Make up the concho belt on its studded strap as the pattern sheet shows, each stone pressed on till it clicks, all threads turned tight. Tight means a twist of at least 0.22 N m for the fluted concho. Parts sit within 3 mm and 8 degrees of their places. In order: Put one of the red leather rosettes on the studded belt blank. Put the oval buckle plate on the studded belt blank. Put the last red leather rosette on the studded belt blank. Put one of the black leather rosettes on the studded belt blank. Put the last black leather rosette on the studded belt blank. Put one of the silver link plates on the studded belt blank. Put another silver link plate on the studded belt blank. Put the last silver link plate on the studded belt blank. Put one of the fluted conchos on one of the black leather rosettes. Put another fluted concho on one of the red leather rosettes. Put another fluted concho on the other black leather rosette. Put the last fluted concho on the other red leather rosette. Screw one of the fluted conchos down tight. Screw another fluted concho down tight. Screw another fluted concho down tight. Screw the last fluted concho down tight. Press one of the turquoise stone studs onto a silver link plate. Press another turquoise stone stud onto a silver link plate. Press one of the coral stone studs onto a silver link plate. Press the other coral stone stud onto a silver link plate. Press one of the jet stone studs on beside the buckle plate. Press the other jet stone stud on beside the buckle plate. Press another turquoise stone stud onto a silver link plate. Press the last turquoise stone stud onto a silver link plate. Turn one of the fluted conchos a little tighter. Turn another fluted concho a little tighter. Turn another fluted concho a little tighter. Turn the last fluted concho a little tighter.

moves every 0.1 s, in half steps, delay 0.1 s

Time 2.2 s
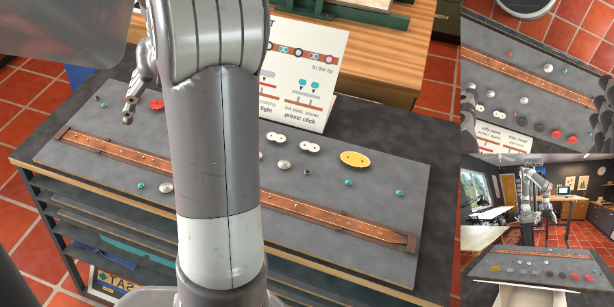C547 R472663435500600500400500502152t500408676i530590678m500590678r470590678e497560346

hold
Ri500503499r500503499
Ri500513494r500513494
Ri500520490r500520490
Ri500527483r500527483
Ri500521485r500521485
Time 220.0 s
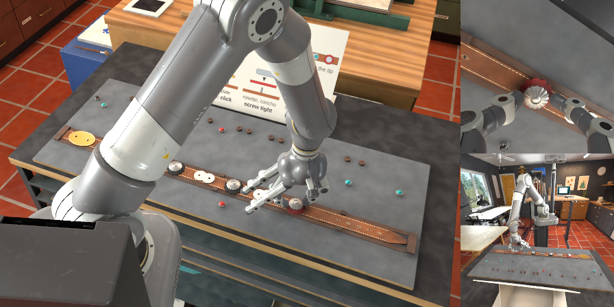C547 R544732429500600500401500484033t500470676i530624657m500527678r470624657e506580392

hold
R500500500
hold
Rt500501500m500495500
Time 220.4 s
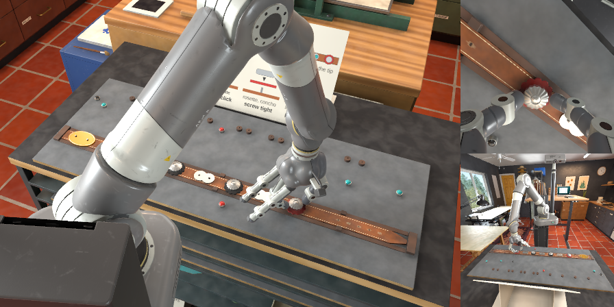C547 R544732429500600500404500473034t500470676i530624657m500527678r470624657e507580390

hold
Rm500495500
Rm500499500
Rt500504499i500499501m500495499r500499501
Rt500507498i500494505m500492497r500493506
R500500500500510500500t500506498i500493506
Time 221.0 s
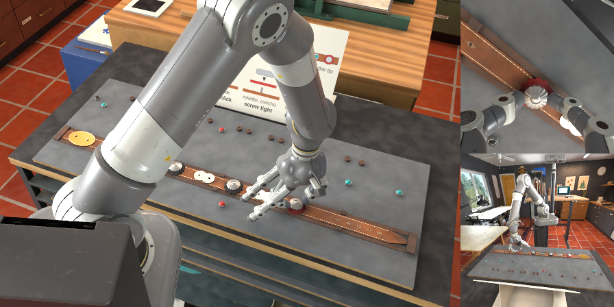C547 R544732429500600500404500473029t500471676i530624658m500523678r470624658e507580391

R500500500500534500500t500506498i500492506m500492497r500492506
R499500502500560500500i500492506m500493498r500492506
R499502502500588500500i500492506r500492506
R501502503498606499500i500492505m500495499r500492505e472500539
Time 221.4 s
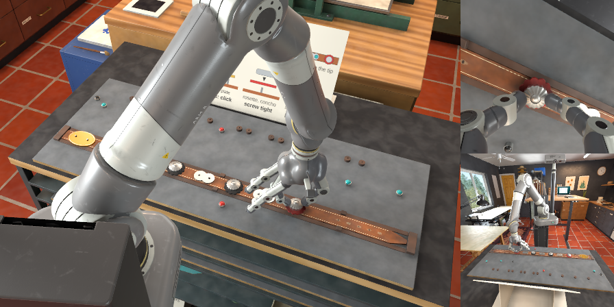C547 R544732429500600500400500507023t500474675i530614666m500520677r470614666e505580392

R501502503500610500500i500492505r500492505
R502502501500612500500r500493504
R503502499499612502500i500494503m500496499r500493504e471506541
R502502501499612502500
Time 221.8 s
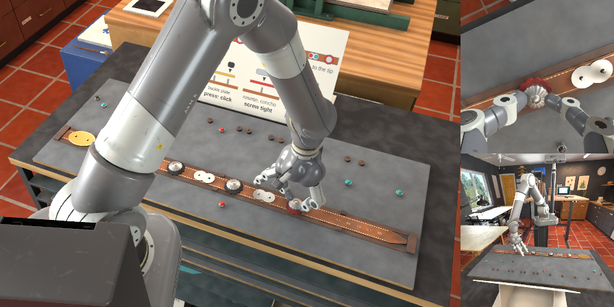C547 R544732429500600500439500579022t500474675i530606671m500520677r470604671e500580400

R500502500500612500500i500495502
R501502498500612500500
R501502498500612500500
R500504500497612501500
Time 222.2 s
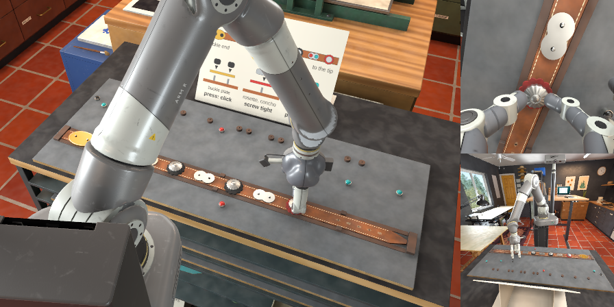C547 R545732429500600501520499598021t500475675i530600673m500520677r470601674e493581408

R500504500499612502500
R499502497500610500500e467518543
R499502497500610500500
R498504499500612500500
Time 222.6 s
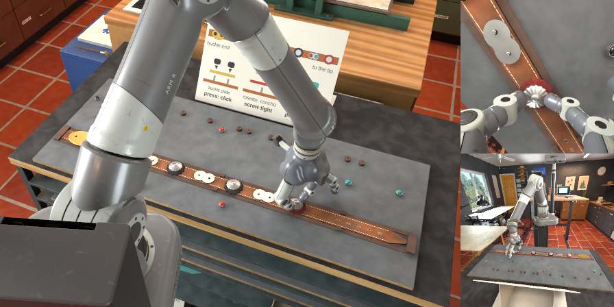C547 R545732429500600500587500549021t500475675i530600674m500519677r470601674e487584416

R498504499500612500500t500503500m500496499
R498504499500612500500
R498504499499612502500m500495499
R498504499499612502500
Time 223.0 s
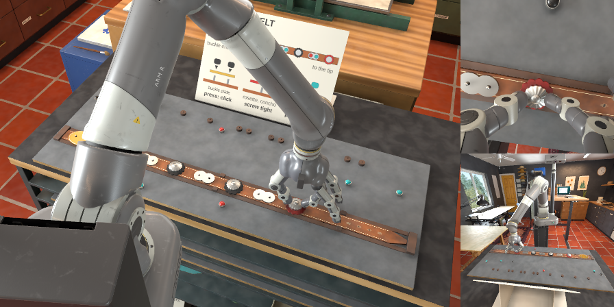C547 R545732429500600500594500466020t500476675i530600674m500520677r470601674e479589425

R498504499500612500500
R497504498498610499500e459546547
R496504499498610499500
R497504501500612500500
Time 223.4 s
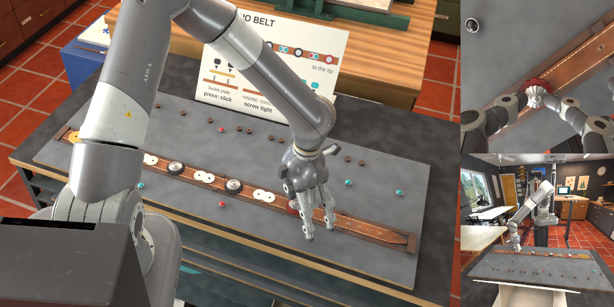C547 R545732428500600500536500407020t500476675i530600674m500519677r470601674e471597434

R497504501500612500500
R497504501500612500500
R497504501500612500500
R497504501500612500500t500503499m500494498
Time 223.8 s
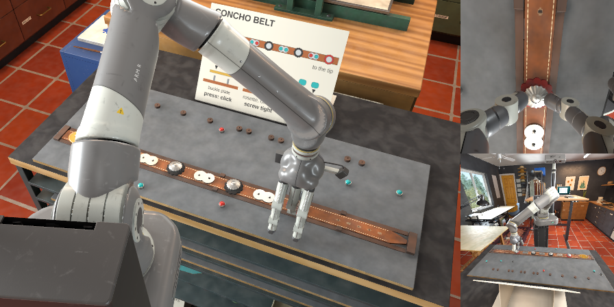C547 R544732428500600500453500412020t500476675i530600674m500519677r470601674e463608442

R499504502499608502500
R499504502502600501500
R499504502500582500500
R499504502500560500500
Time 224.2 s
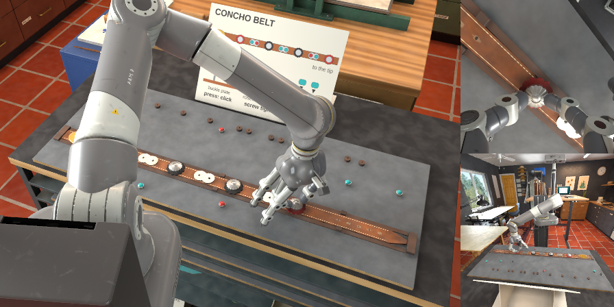C547 R544732429500600500404500471019t500476675i530600674m500519677r470601674e458619448

R499504502500530500500e493522507
R500504500
hold
hold
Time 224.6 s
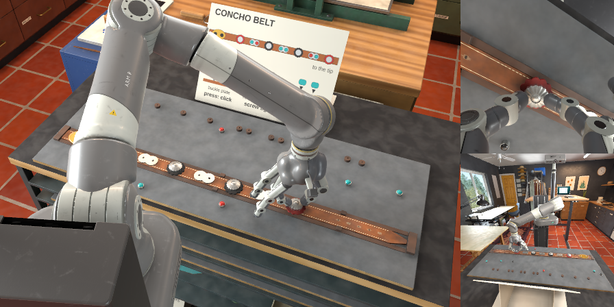C547 R544732429501600500400501491019t500476675i530600674m500519677r470601674e455623450

R500502500t500502500m500496499
R500498500499496502500t500501500m500499500
R500498500499474502500t500499500m500501500
R500498500500448500500t500497500m500503500
R499498497500422500500t500495500m500504500
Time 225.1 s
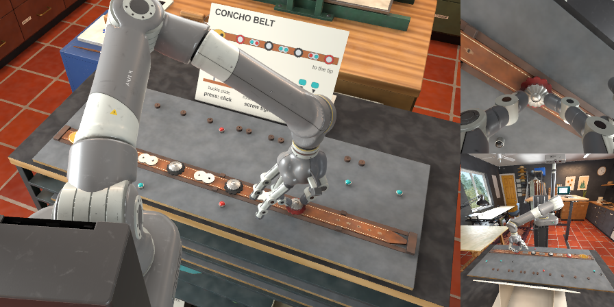C547 R544731429500600500403500477020t500476675i530600674m500519677r470601674e456622449

R499496497500402500500t500497500i500502499m500505500r500502499
R501498498500392500500t500498500i500512493m500505500r500512493
R501500498500390500500t500498501i500515491m500504501r500516490
R501500498500390500500i500514491m500503501r500516489
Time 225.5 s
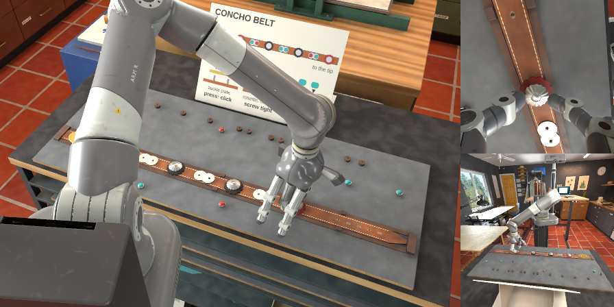C547 R544731429500600500445500417029t500472675i530606670m500525677r470608670e461611444

R502498501500390500500i500511492r500512491e530454469
R503498499500388500500t500499500i500509493r500508493
R503500499500388500500i500507495r500505496
R502500501500390500500i500505496
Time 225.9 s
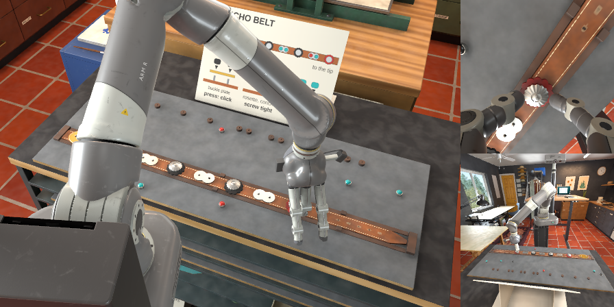C547 R545731428500600500527500404033t500470676i530621660m500527678r470622659e468600437

R502500501500390500500
R500500500500390500500i500501499
R500500500500390500500
R499500502500390500500
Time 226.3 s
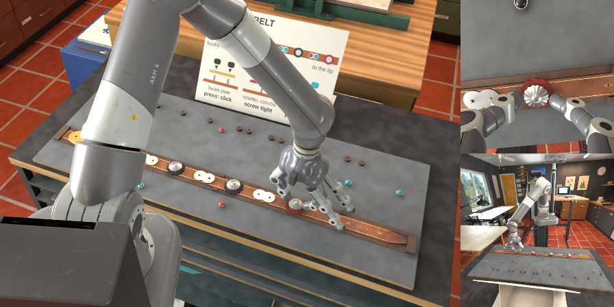C547 R545731429500600500590500457033t500470676i530624657m500527678r470624657e476591428

R499500502499390502500r500500499
R499500502499390502500e530480465
R501500503500390500500r500502498
R499500502500390500500
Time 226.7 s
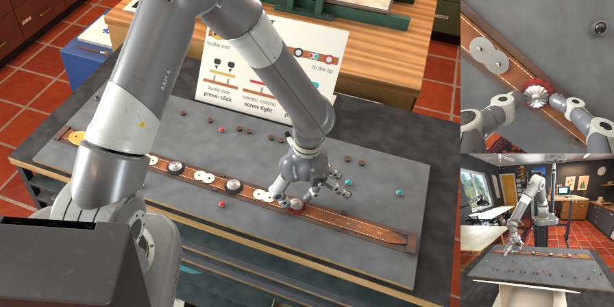C547 R545731429500600500591500541033t500470676i530625657m500527678r470621661e484585419

R498500499500390500500
R498500499502390501500
R497500501500390500500
R500498500500390500500
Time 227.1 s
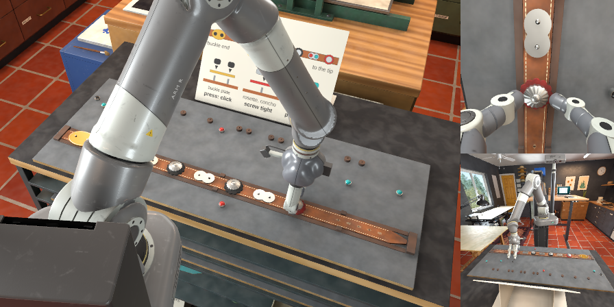C547 R544731429500600500529500596033t500470676i530625657m500527678r470623658e491581410

R497500501500390500500e524494471
R498500499500390500500
R498500499500390500500
R499500497500390500500
